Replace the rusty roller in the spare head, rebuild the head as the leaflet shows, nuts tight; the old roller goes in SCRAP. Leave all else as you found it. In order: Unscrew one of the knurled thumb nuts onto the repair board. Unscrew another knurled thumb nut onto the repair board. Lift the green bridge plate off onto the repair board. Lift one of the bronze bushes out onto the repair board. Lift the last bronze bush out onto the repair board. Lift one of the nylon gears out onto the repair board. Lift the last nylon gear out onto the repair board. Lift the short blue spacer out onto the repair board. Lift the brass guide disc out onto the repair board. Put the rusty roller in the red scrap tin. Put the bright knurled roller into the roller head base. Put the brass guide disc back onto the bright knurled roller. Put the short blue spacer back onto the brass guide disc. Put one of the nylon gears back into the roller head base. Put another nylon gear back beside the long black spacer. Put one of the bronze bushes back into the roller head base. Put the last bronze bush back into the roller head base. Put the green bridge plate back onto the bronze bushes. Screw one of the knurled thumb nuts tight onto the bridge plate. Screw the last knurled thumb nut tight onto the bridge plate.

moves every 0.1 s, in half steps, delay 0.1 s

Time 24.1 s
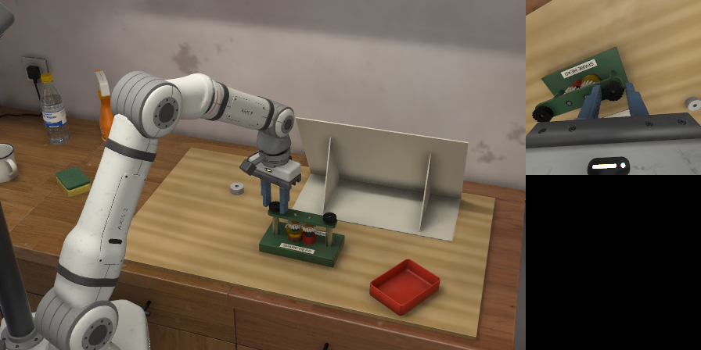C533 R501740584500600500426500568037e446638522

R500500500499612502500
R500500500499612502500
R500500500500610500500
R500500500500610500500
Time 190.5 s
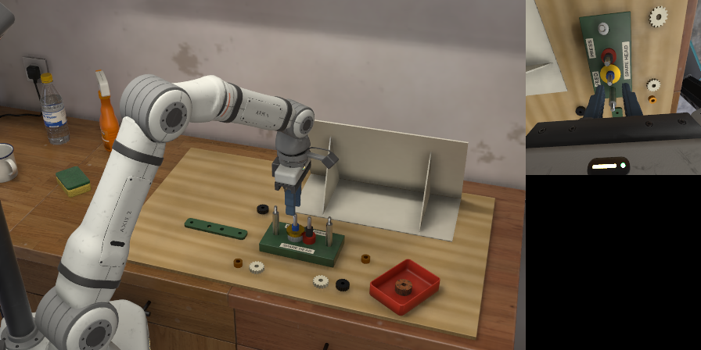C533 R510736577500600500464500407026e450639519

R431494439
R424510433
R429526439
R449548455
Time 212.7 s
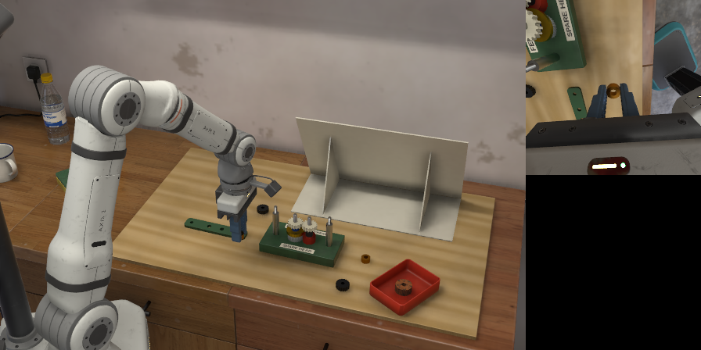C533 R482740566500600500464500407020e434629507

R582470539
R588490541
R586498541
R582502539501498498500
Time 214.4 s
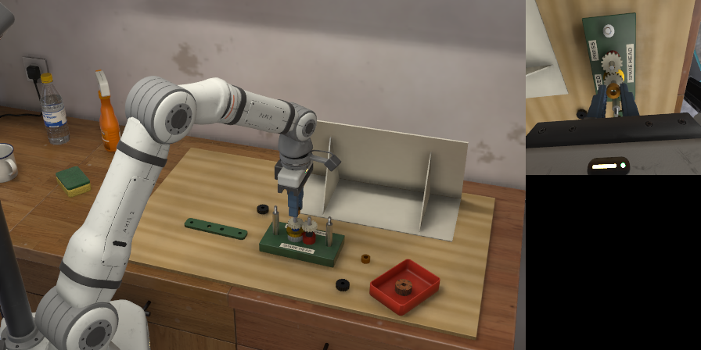C533 R512741579500600500465500406020e452641521

R500510500
R500510500
R500510500
R500508500
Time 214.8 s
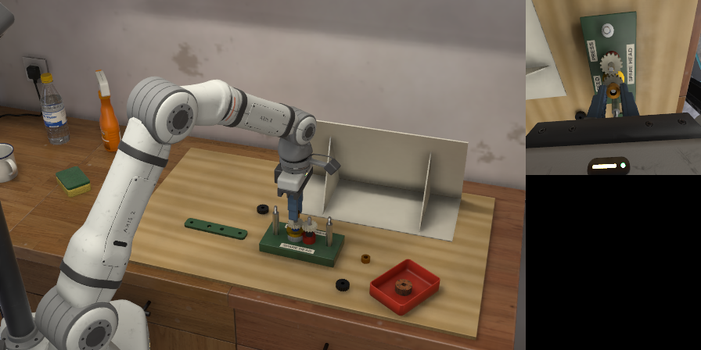C533 R512743579500600500465500406020e453641522

R500508500
R500508500
R500510500
R500510500
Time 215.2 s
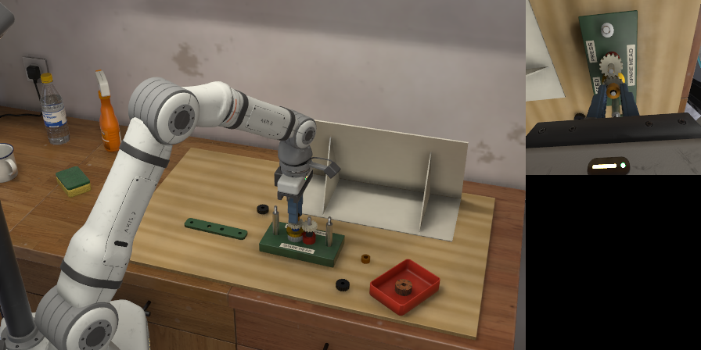C533 R512745579500600500465500406020e453642522

R500510500
hold
R501504498
hold
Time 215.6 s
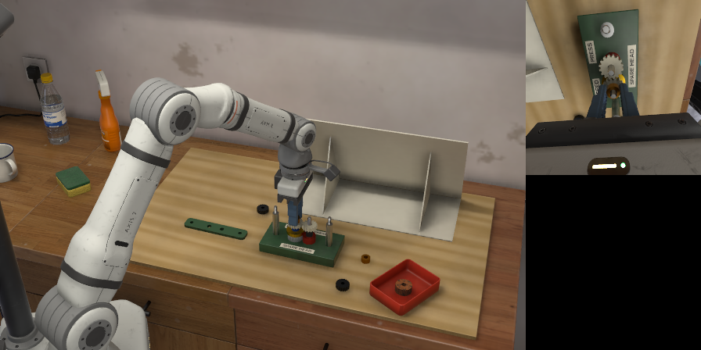C533 R512746579500600500465500406020e453642523

hold
R500500500
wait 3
R500500500500500500510
hold
hold
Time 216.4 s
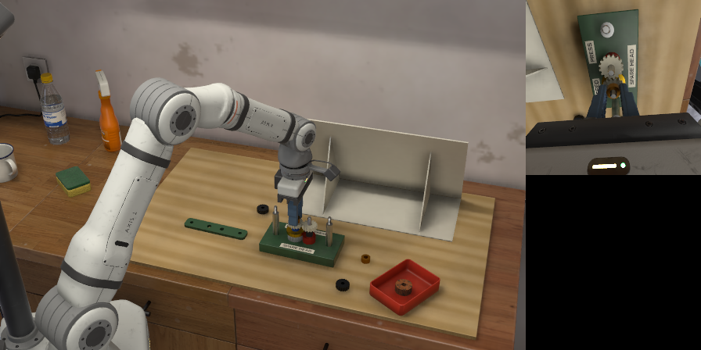C533 R512746579500600500465500406020e453642523

hold
hold
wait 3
R500488500
R501474498
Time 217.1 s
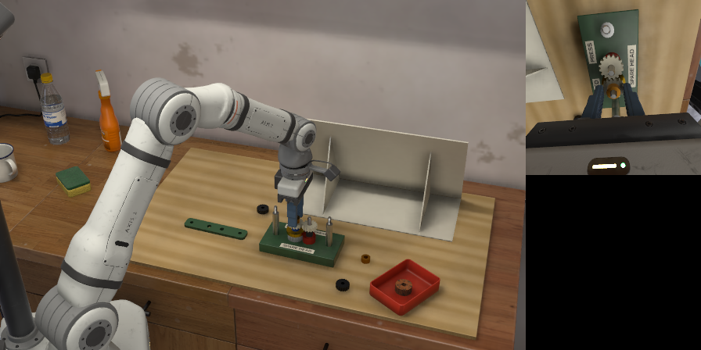C533 R512746579500600500465500406030e453642523

R503454497
R512442495
R533456489
R554476481500502500504
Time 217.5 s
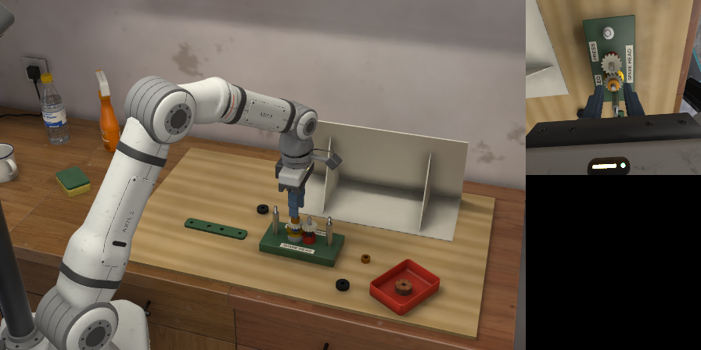C533 R513737579500600500465500406030e452640520

R577492473
R591498467
R596502464
R594506464
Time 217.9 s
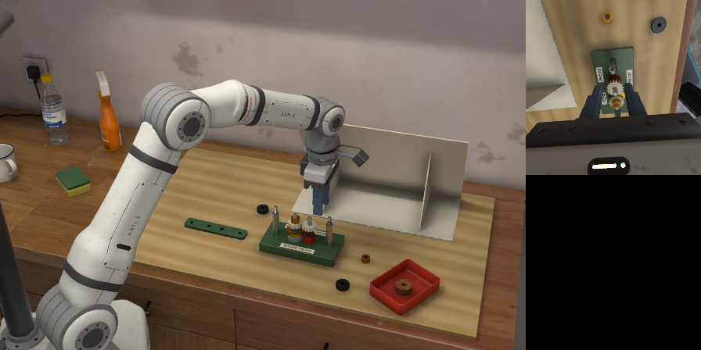C533 R529734573500600500464500407034e460644519

R587518468
R578534471
R554552481
R526564491
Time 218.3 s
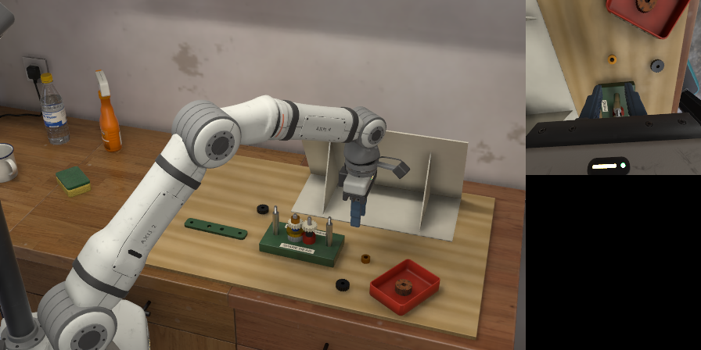C533 R548738566500600500464500407034e472653519

R509568498
R502564499
R501544498
R498522499
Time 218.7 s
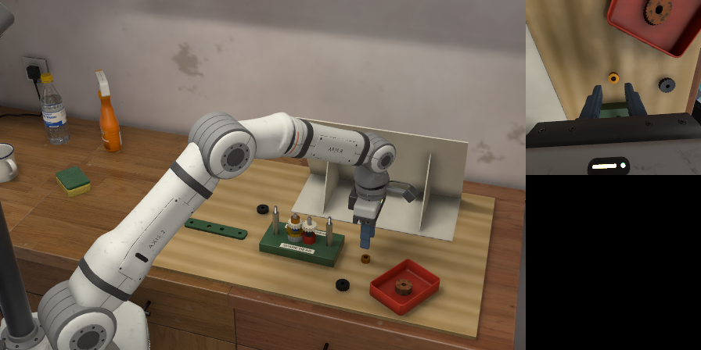C533 R552753565500600500464500407034e477659521

hold
hold
hold
R498510499
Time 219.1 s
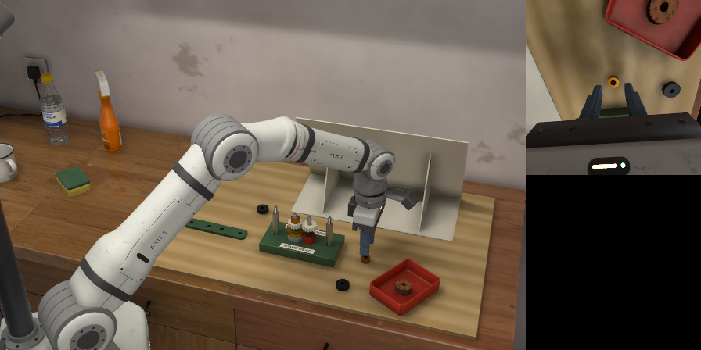C533 R552756565500600500464500407034e478660521

R498520499
R500532500
R500538500
R500532500
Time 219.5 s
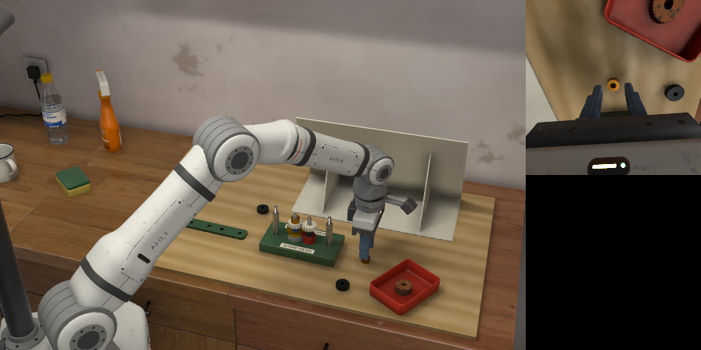C533 R551760565500600500464500407034e479661522

R500520500
hold
hold
R500498500500500500483
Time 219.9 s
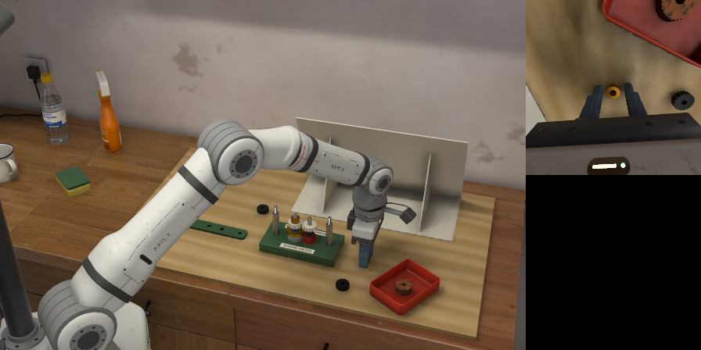C533 R551765565500600500464500407034e480663523

hold
hold
hold
hold
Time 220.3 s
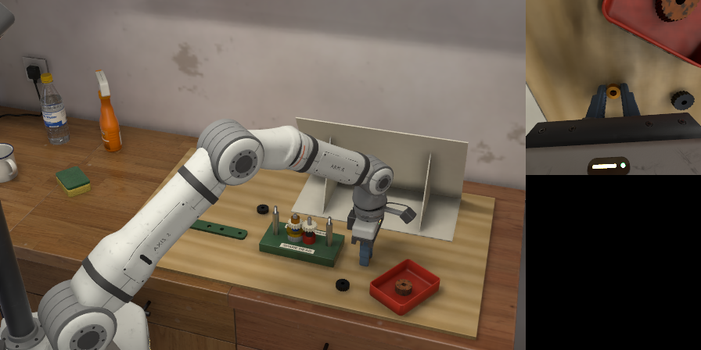C533 R551765565500600500464500407020e480663523

hold
R500500500500500500495
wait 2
R500488500
R500472500
R498446499
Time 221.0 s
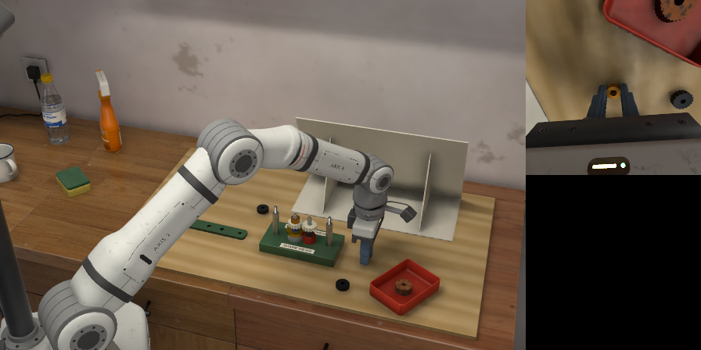C533 R552763565500600500464500407020e480663523

R496424499
R491410503
R479408506
R458422515
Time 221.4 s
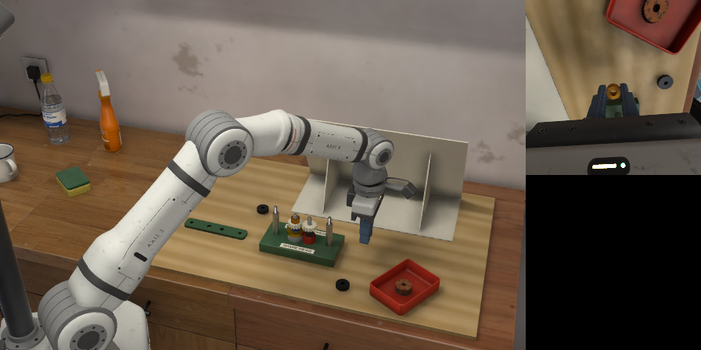C533 R550746565500600500464500407020e476657520

R437440521
R422464529
R417484531
R415496531
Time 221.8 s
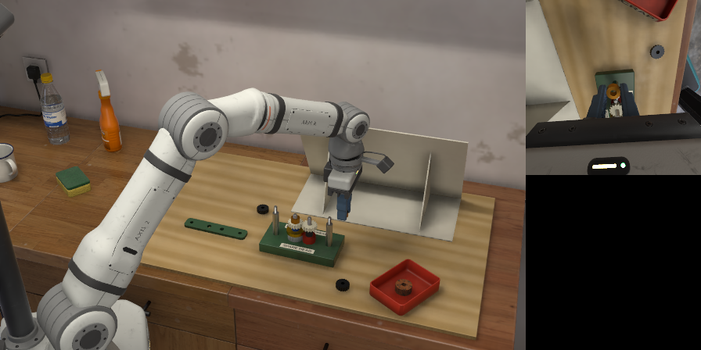C533 R536735570501600500464500407020e465648519

R420500528501498502500
R440510519
R465520512
R486522506
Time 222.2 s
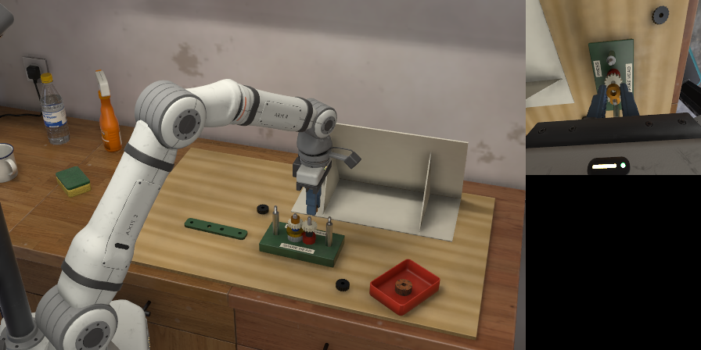C533 R521737576500600500465500406020e456642520

R497514503
R498508499
hold
hold
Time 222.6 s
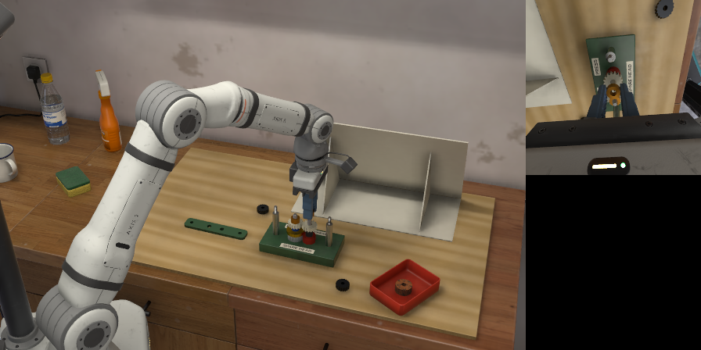C533 R520740576499600500465500406020e456642520

hold
R502500501
R502504501499500498500
R501508498
R498510499
R500510500
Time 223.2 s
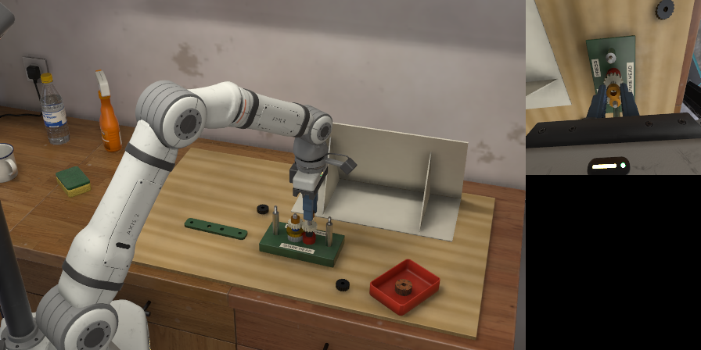C533 R520741576501600500465500406020e456643521

R500510500
R500510500
R500508500
R500508500
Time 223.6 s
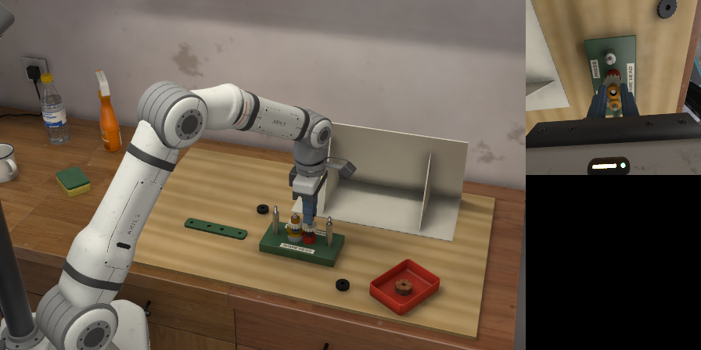C533 R520743576500600500465500406020e457643521

R500510500
R500510500
R501508498
R501508498
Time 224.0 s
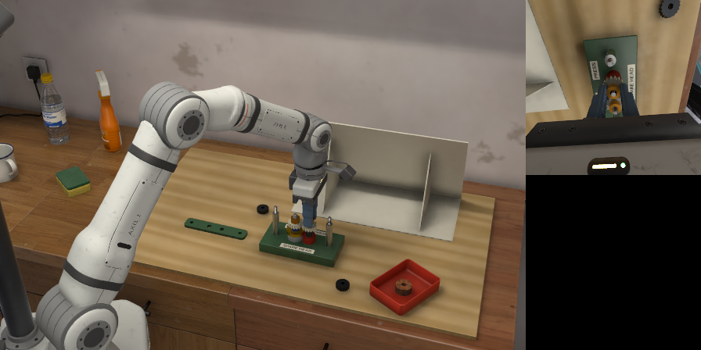C533 R520745576500600500465500406020e457644522

R500510500
R500508500
R500506500
hold
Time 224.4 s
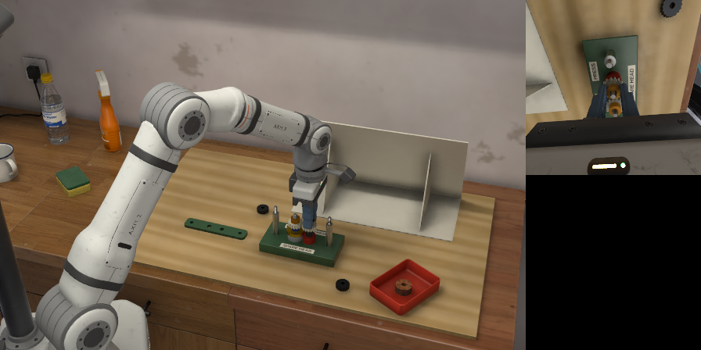C533 R520746576501600500465500406020e458644522

hold
R500500500
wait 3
R500500500500500500510
hold
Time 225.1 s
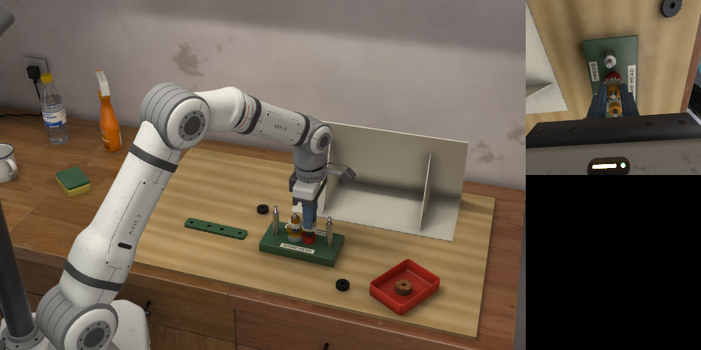C533 R520746576501600500465500406020e458644522

hold
hold
hold
hold
R500488500
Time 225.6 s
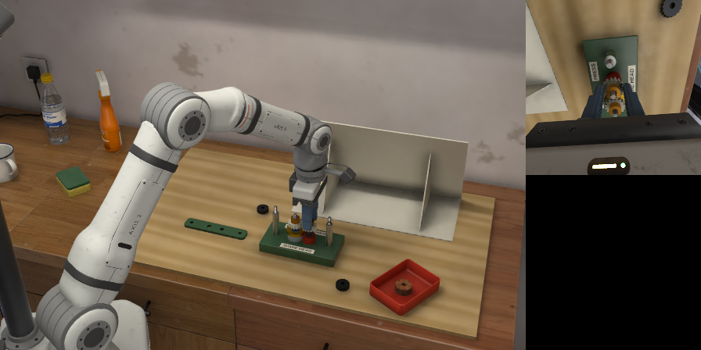C533 R520746576500600500465500406030e458644522

R500474500
R494454500
R484442504500500500515
R460454515
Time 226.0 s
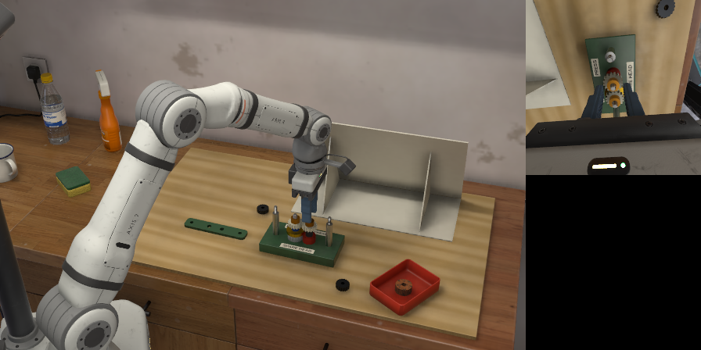C533 R519738576501600500465500406030e454641520

R436476525
R415492531
R402498535
R397500536
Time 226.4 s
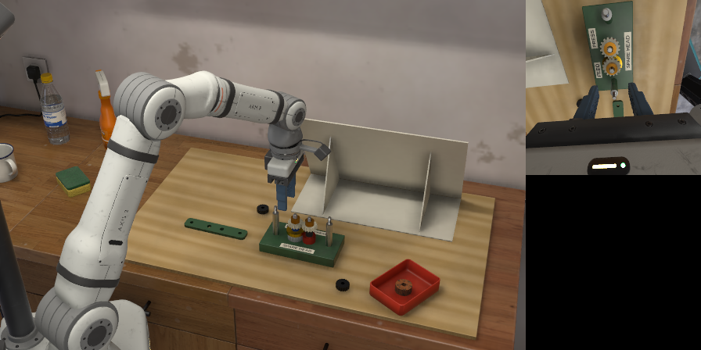C533 R504734582501600500465500406045e448638520

R397500536
R399500536
R399504536
R404514536499502502500
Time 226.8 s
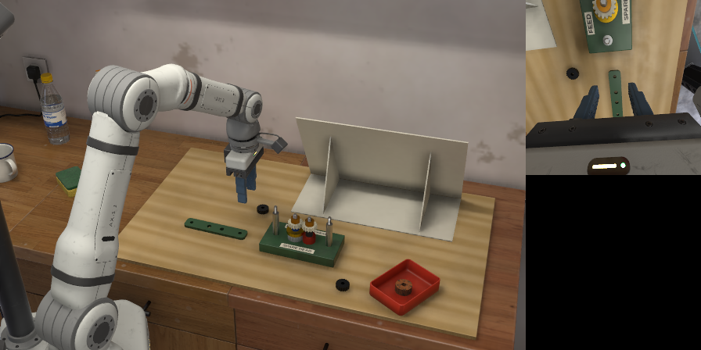C533 R482735590501600500465500406045e437634520

R412528534
R437548523
R463564512
R486572506
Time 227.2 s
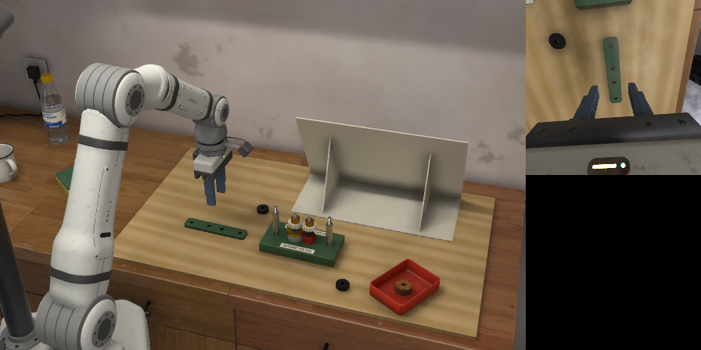C533 R465743596501600499464500407045e431635524

R497568503
R500548500
R501524498
R501508498
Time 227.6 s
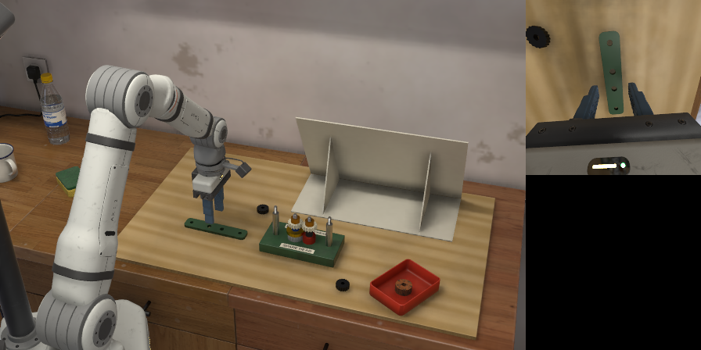C533 R464755597500600499464500407045e433639530

hold
hold
hold
R500510500
R500522500
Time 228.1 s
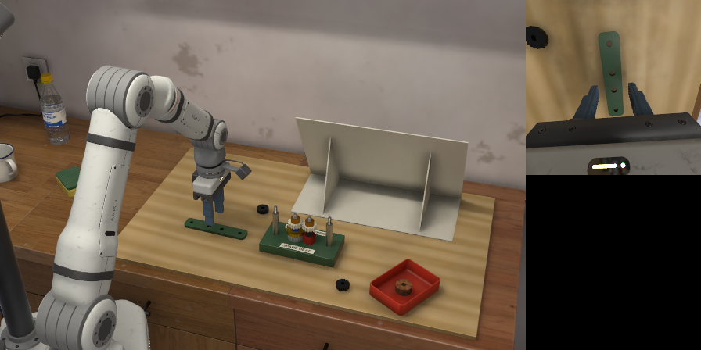C533 R464756597500600500464500407045e434639531

R502532501
R502536501
R500530500
R500520500
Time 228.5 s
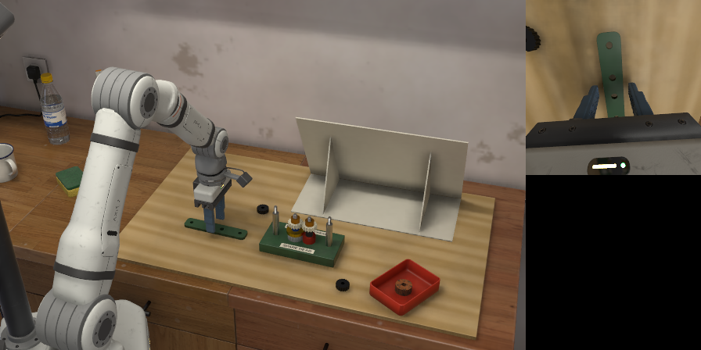C533 R464763597500600499464500407045e435642535

R500508500
R500502500
hold
R500500500500500500483
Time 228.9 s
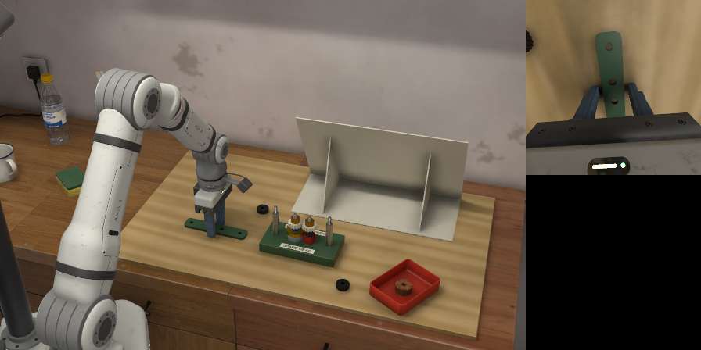C533 R464765597500600500464500407045e436642535

hold
hold
hold
hold
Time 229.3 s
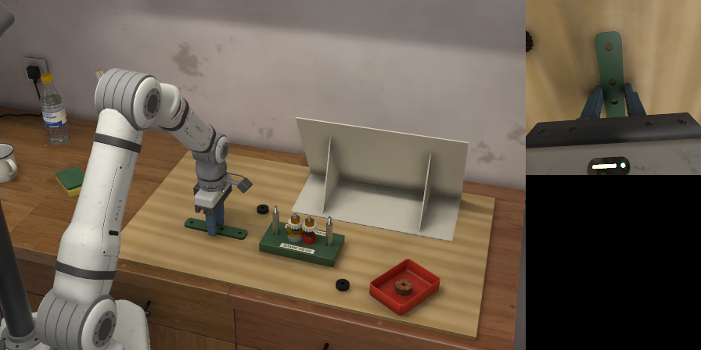C533 R464765597500600500464500407032e436642535

hold
R500498500500500500494
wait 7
R500484500
R500464500
R498434499502500501500
R501410498
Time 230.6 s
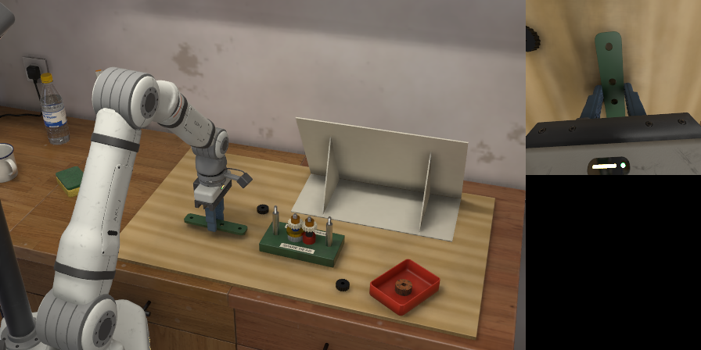C533 R464760597500600500464500407032e435641534

R512398493
R528400490
R554420481
R577444473
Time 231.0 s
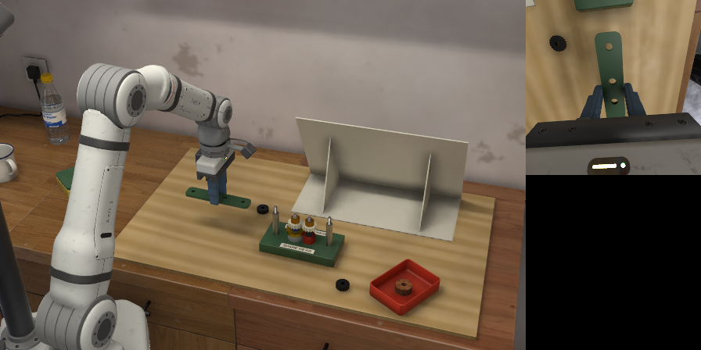C533 R469739595500600500464500407032e432635524

R591470467
R596488464
R599498463
R601500464
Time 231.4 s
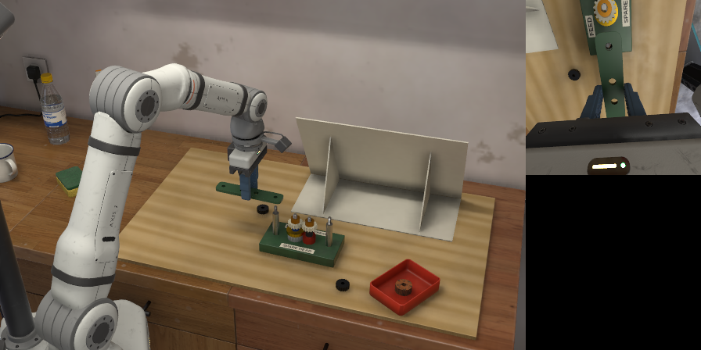C533 R489733588499600500464500407032e438634520

R603500464
R598500465
R580504470
R559508478
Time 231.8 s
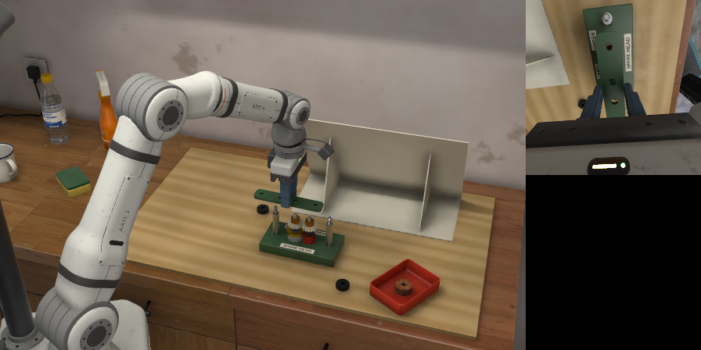C533 R510734580499600500464500407032e448638520

R531512488
R509512497
R498508499
hold
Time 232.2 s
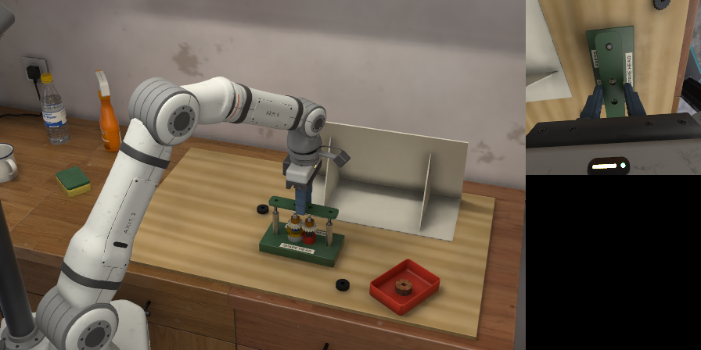C533 R516737578500600500464500407032e453641520

hold
hold
R499500502
R500504500
R498508499
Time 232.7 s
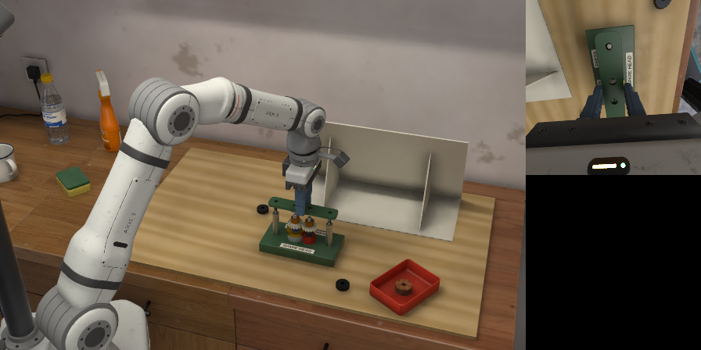C533 R516737578500600500464500407032e453641520

R498508499
R500508500
R500508500
R500510500501500498500
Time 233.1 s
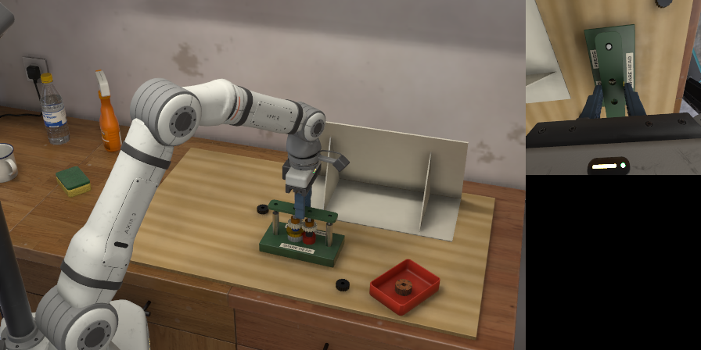C533 R516740578500600500464500407032e454641521

R500510500
R500508500
R500508500
R500508500
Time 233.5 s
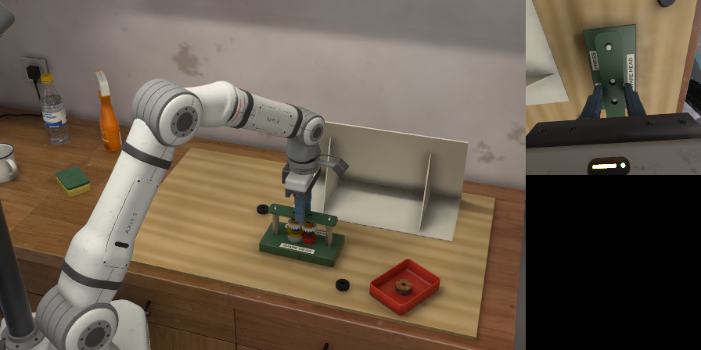C533 R516742578500600500464500407032e454642521

R500508500
R500506500
hold
hold
R500498500
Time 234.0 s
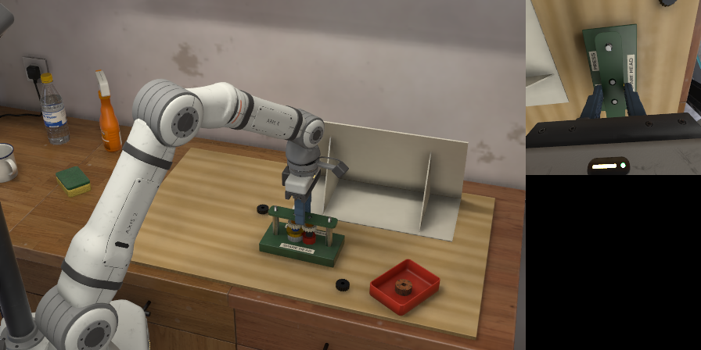C533 R516743578500600500464500407032e455642522

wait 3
R500500500500500500510
R500500500500500500509
hold
hold
